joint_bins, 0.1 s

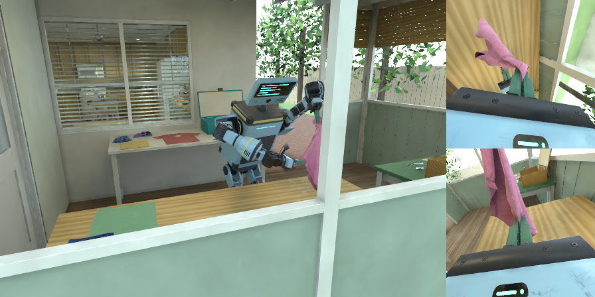R joints 130 42 -127 84 27 41 65, 615 -116 1027, 23 95 -19, 97 -24 -1, 3. L joints 151 7 -97 60 108 -77 109, 621 -11 1248, 45 -24 -86, 69 -52 51, 3. Torso joints 413. Base. Camera 1728 -1318 1547, -82 50 -26, 53 85 -2

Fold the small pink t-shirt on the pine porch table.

130 131 128 130 124 127 131 0 127 129 129 129 128 127 115 0 128 128 128 128
